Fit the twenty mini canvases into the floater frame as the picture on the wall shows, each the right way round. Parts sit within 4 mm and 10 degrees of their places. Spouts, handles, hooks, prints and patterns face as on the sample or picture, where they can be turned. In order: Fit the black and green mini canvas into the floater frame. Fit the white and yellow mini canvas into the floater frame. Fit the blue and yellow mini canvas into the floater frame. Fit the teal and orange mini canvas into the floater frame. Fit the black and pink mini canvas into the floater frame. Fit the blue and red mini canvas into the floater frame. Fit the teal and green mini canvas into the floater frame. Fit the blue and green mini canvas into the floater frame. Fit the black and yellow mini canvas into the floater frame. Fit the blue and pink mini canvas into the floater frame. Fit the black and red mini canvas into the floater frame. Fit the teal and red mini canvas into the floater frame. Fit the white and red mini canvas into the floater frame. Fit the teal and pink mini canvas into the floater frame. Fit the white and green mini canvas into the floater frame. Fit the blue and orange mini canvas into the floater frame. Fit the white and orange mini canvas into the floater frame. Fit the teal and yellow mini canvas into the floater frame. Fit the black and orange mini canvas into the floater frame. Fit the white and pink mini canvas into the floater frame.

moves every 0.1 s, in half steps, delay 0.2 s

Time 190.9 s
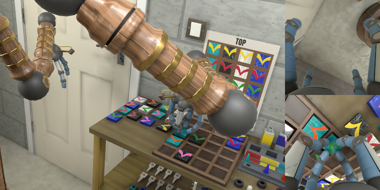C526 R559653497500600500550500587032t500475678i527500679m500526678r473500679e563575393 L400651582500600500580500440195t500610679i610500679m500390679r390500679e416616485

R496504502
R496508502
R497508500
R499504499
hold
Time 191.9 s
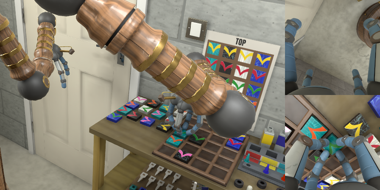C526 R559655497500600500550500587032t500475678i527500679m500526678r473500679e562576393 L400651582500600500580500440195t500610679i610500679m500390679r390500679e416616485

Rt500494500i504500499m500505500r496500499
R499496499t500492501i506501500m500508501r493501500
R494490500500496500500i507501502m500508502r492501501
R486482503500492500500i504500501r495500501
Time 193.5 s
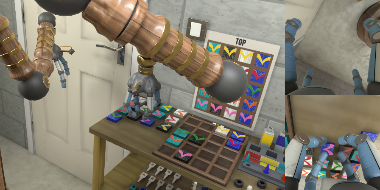C526 R511648513501600499446501584048t500466679i534500679m500534679r466500679e563567424 L400651582500600500580500440195t500610679i610500679m500390679r390500679e415616485

R410518526500442500500e468494575
R429528521500454500500e469502559
R451530514501470501500
R475522506501484501500
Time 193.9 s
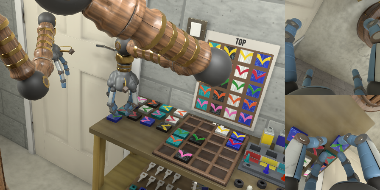C526 R490653520501600499414501551048t500466679i534500679m500534679r466500679e556565440 L400651582500600500580500440195t500610679i610500679m500390679r390500679e415616485

R490512499501494501500
R497504497
hold
hold
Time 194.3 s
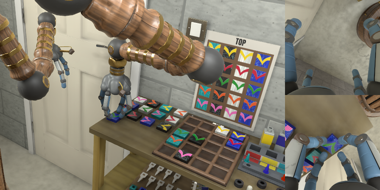C526 R488656520500600500412500547048t500466679i534500679m500534679r466500679e554567442 L400651582500600500580500440195t500610679i610500679m500390679r390500679e416616485

hold
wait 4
R497506500500502500500t500505500i495500500m500494500r505500500
R496514502500504500500
R494510500t500505500i495500500m500494500r506500500
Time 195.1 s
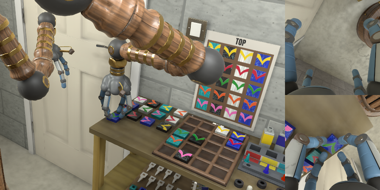C526 R488656520500600500412500548046t500467679i533500679m500533679r467500679e554567442 L400651582500600500580500440195t500610679i610500679m500390679r390500679e416616485

Rt500505500i495500500m500495500r506500500
Rt500503499i495500498m500495498r505500498
Rt500505497i493500496m500493496r507500496
Rt500506497i491500496m500490495r510500495
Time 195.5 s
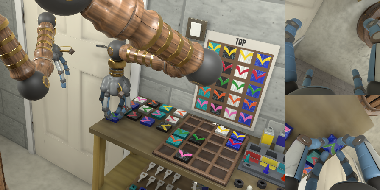C526 R488657521500600500413500549033t500473678i528500678m500526679r473500679e554568443 L400651582500600500580500440195t500610679i610500679m500390679r390500679e416616485

R500502497i490500497r510500496
R500496497t500507498i489500496m500490496r511500496
R500488497t500508497i488500495m500489495r512500495
R507474496t500509496i487500494m500488494r514501494
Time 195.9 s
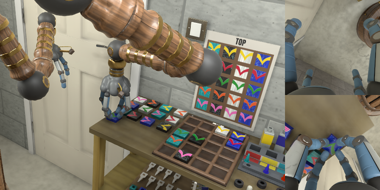C526 R488657521500600500413500549032t500474678i527500679m500525678r473499679e554568443 L400651582500600500580500440195t500610679i610500679m500390679r390500679e416616485

R518464490i486500493m500487493r515501493
R539460482t500510495i485500493m500485493r516501492
R561462473t500511495i484500492m500484492r517501492e538468459
R587472463e546466439
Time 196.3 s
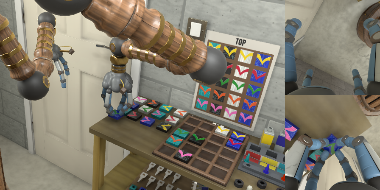C526 R492650519500600500413500549031t500474679i527500679m500525678r473499679e557564439 L400651582500600500580500440195t500610679i610500679m500390679r390500679e416616485

R603482457t500510495i485500493m500485493r516501492e547470423
R609490451m500486493e543476417
R610496453t500509496i486500494r515500493e537476417
R609498454i487500494m500487494r514500494e530476421
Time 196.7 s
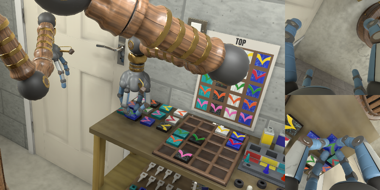C526 R516646508500600500413500549031t500474679i527500679m500525679r473500679e568558422 L400651582500600500580500440195t500610679i610500679m500390679r390500679e416616485

R609498454t500508496m500488494e524476424
R607498453i488500494r513500494e520478426
R610498453499502499500t500507497i489500495m500489495r512500495e516478430
R609498454i490500495m500490495r511500495e513476436
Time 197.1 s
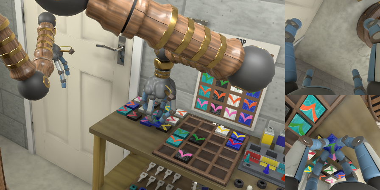C526 R538646499500600500413500549031t500474679i527500679m500525679r473500679e573552404 L400651582500600500580500440195t500610679i610500679m500390679r390500679e416616485

R608498455t500506497e509480440
R609498454i491500496m500491496r510501495e507480446
R608498455m500492496e505480450
R609498454t500505497i492500496r509500495e504480457
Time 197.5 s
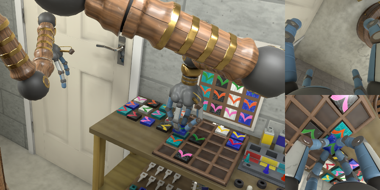C526 R562646489499600500413500549031t500474679i527500679m500525679r473500679e576548389 L400651582500600500580500440195t500610679i610500679m500390679r390500679e416616485

R606498454
R606500454i491500496m500491496r510500496
R605506456500502497500t500508496i488500494m500489494r513501494
R588516462t500509496i486500493m500487493r515501493e498500487
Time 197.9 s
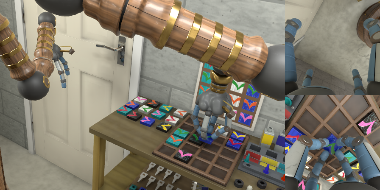C526 R589647478499600500413500550031t500474678i527500679m500525679r473499679e576544380 L400651582500600500580500440195t500610679i610500679m500390679r390500679e416616485

R563524474m500486493e499504499
R536524485
R515518492
R503508497m500487493
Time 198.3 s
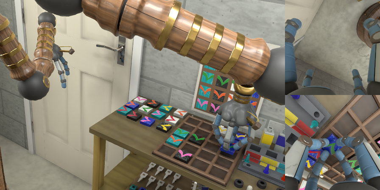C526 R601651472500600500413500550031t500474679i527500679m500525679r473499679e575545378 L400651582500600500580500440195t500610679i610500679m500390679r390500679e416616485

hold
hold
Ri487500494m500487494r514501493
hold
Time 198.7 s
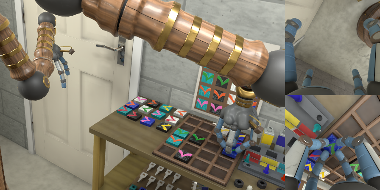C526 R602653472500600500413500550031t500474679i527500679m500525679r473499679e575546378 L400651582500600500580500440195t500610679i610500679m500390679r390500679e416616485

R497496500
R496496502
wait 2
Rt500508496i488500494m500488494r513500494
hold
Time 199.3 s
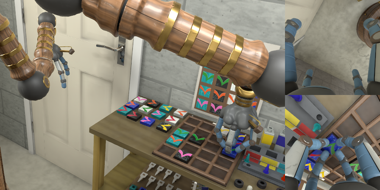C526 R602653472501600500413501550031t500474678i527500679m500525679r473500679e575546378 L400651582500600500580500440195t500610679i610500679m500390679r390500679e416616485

R496500499
R494504500500502500500
R494506500
R496506502
hold
R497500500
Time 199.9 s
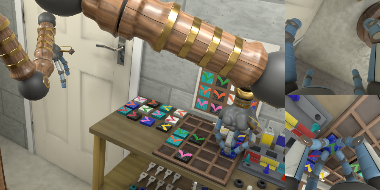C526 R601654473500600500414500551031t500474678i527500679m500525679r473500679e575547378 L400651582500600500580500440195t500610679i610500679m500390679r390500679e416616485

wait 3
Rt500507497i490500495m500490495r511500495
Rt500501498i496500497m500498497r504500497
Rt500495500i504500499m500506499r496500499
R497494500t500493500i507500500m500509500r494501500
R490484505t500493501i508500501m500510502r493501501
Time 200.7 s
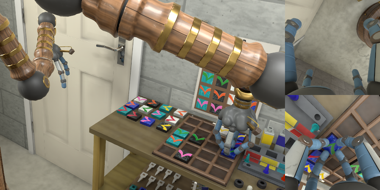C526 R601655473500600500414500551033t500473678i527500678m500525677r472499678e575547378 L400651582500600500580500440195t500610679i610500679m500390679r390500679e416616485

R480476509i505500501m500505501
R461472521r498500500
R442472533e505490524
R419480548e504496537
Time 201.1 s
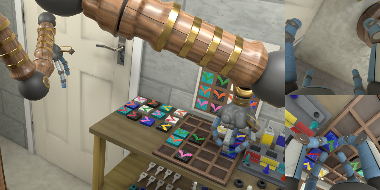C526 R597650475501600500414501551048t500466679i534500679m500534679r466500679e575546379 L400651582500600500580500440195t500610679i610500679m500390679r390500679e416616485

R406490557e502508548
R397496560e499516557
R397498560501502501500e498516561
R397498560
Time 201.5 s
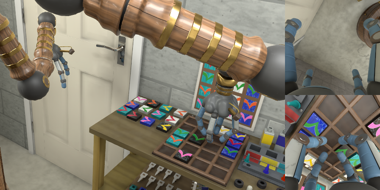C526 R581648485501600500414501551048t500466679i534500679m500533679r466500679e576546387 L400651582500600500580500440195t500610679i610500679m500390679r390500679e415616485

R399498558
R400504560
R401512558e483524580
R418524549e482522571
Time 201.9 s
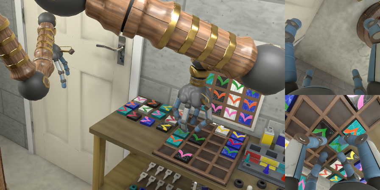C526 R559648499500600500414500552048t500466679i534500679m500533679r466500679e574551401 L400651582500600500580500440195t500610679i610500679m500390679r390500679e416616485

R438532537
R462528520
R482516508
R493506502
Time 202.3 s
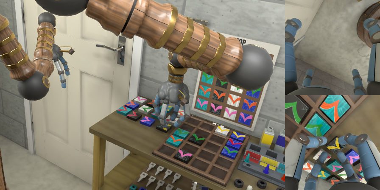C526 R543654509500600500414500552048t500466679i534500679m500534679r466500679e571556413 L400651582500600500580500440195t500610679i610500679m500390679r390500679e416616485

R496500499500500500500
R499498499
hold
hold
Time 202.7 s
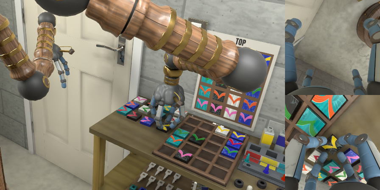C526 R542655509500600500414500552048t500466679i534500679m500534679r466500679e570556413 L400651582500600500580500440195t500610679i610500679m500390679r390500679e416616485

hold
hold
R500500497
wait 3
R497504500t500505500i495500500m500496500r505500500
R497510500500502500500
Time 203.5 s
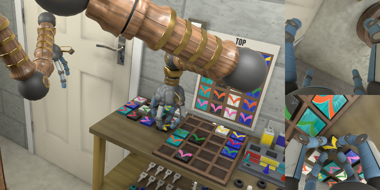C526 R543656509500600500414500552048t500466679i534500679m500533679r466500679e570556413 L400651582500600500580500440195t500610679i610500679m500390679r390500679e416616485

R497508500i495500500m500496500
Rt500505500i495500500m500496500r505500500
R499500499i495500500m500496500r505500500
Rt500501500i499500500m500498500r502500500
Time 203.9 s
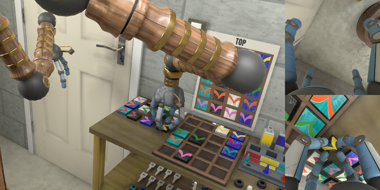C526 R542657510500600500415500552039t500472679i529500679m500530679r470500679e570557413 L400651582500600500580500440195t500610679i610500679m500390679r390500679e416616485

Rt500505498i491500496m500491496r510500496
Rt500510495i484500492m500484493r517500492
R499496499t500512494i481500491m500481491r519500491
R500488497m500482491
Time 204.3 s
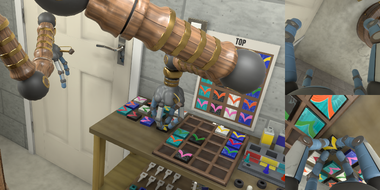C526 R542657510500600500415500552032t500476678i527500679m500528678r473499679e570557413 L400651582500600500580500440195t500610679i610500679m500390679r390500679e416616485

R504474498500494500500t500509496i482500492m500484492r517501492
R510462501501488499500t500508496i484500492r516501492
R521458504501476499500m500486493
R534462505501464499500t500507496i486500493m500487494r514501493
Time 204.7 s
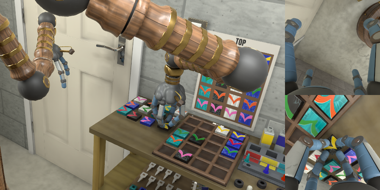C526 R544651510501600501412500547031t500476678i527500679m500527679r473499679e571554412 L400651582500600500580500440195t500610679i610500679m500390679r390500679e416616485

R550468505503450497500t500506497i487500494r513501494e514456502
R558474508503440497500m500488495e514456500
R565484509503438497500m500489495r512501494e510464501
R564494508504436496500i488500494e507474501
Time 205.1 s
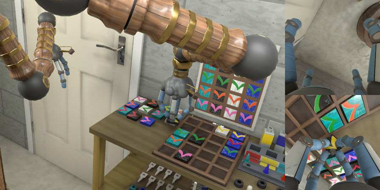C526 R554646511502600502401501514031t500476678i527500679m500527679r473499679e575545412 L400651582500600500580500440195t500610679i610500679m500390679r390500679e416616485

R564498508503436494500t500505498
R564498508503436494500i489500495m500490495r511501495
R563496509504434493500
R564498508503434491500e502486507
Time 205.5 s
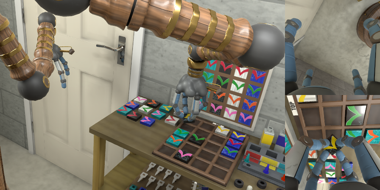C526 R571645514503600506408505461031t500476678i527500679m500527679r473499679e576540411 L400651582500600500580500440195t500610679i610500679m500390679r390500679e416616485

R563502509503436491500i490500495m500491495r510501495e500488511
R560508509503438491500t500504498m500492496e499494513
R551518507503448491500r509501496
R538524503501460493500
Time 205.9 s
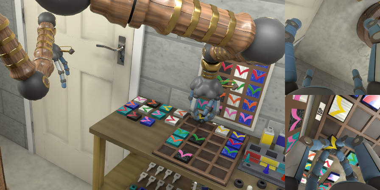C526 R583646515505600509433510426031t500476678i527500679m500527679r473499679e576537412 L400651582500600500580500440195t500610679i610500679m500390679r390500679e415616485

R520524502501476496500
R507516501500490497500r510501496
R500508500500496497500t500503498i492500496m500493497r508501496
Rt500502499i493500497m500494498r507501497
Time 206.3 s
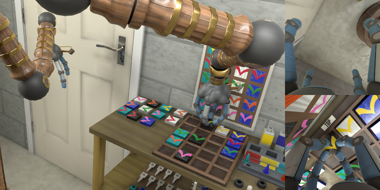C526 R589651516506599510450511414031t500476678i527500679m500527679r473499679e576540413 L400651582500600500580500440195t500610679i610500679m500390679r390500679e415616485

hold
Rt500503499i492500497m500493497r508501497
hold
Rm500494497
Ri493501497r507501497
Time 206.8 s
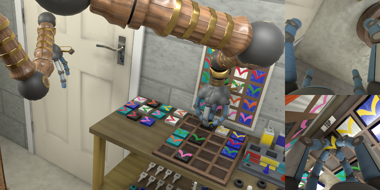C526 R589652516506599510450512414031t500475678i527499679m500526679r473499679e576540413 L400651582500600500580500440195t500610679i610500679m500390679r390500679e415616485

R497496500t500502499i494501497m500496498r506501497
hold
Ri495501497r505500497
Rm500497498
R497498500
R497500500i493500498m500495498r506501498
R496506502500502500500t500503498i492500497m500494497r508501497
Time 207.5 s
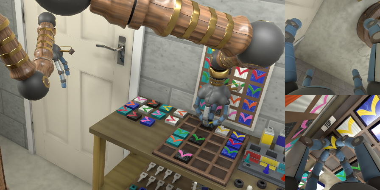C526 R589652516506599510450512414032t500475678i527500679m500527678r473499679e576540413 L400651582500600500580500440195t500610679i610500679m500390679r390500679e415616485

R496508502m500493497
R497506500
R499502499
Rt500502499i491501495r509500495
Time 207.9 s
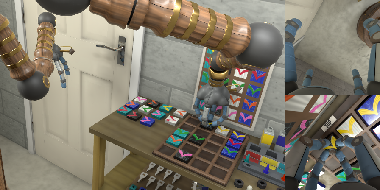C526 R589654517506599510450512414027t500477677i527499679m500524677r473500679e575541414 L400651582500600500580500440195t500610679i610500679m500390679r390500679e415616485

Rt500502499i489501495m500494497r511500495
Rt500503499i488501494m500493497r512501494
Rt500503499i487501494m500493496r513501494
R497500500t500501500i489501495m500494497r511501495
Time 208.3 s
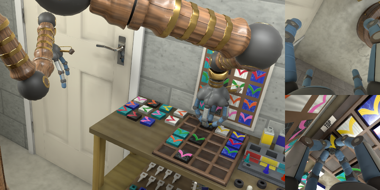C526 R589654517506599510450512414023t500480676i527499679m500523677r473499679e575541414 L400651582500600500580500440195t500610679i610500679m500390679r390500679e415616485

R497504500t500494501i496501497m500501499r504501497
Rt500487503i504501499m500509501r496501499
Rt500486503i507501500m500511503r493501500
R494490500t500491502i508501501r492500501
